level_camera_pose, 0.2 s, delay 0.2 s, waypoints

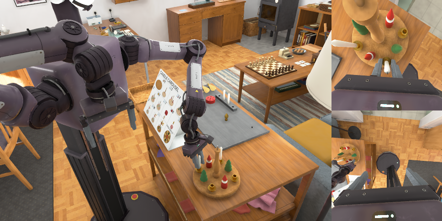R -183 409 497, 0 100 0, -85 0 -53, 110. L 78 795 713, 19 97 -18, -68 0 -73, 24. Base. Camera 1651, -5 57 82, 100 9 0
R454602374500600500415500447110 L520699428519597482432500427024 B500500500

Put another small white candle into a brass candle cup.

L517684431519597482431500428024
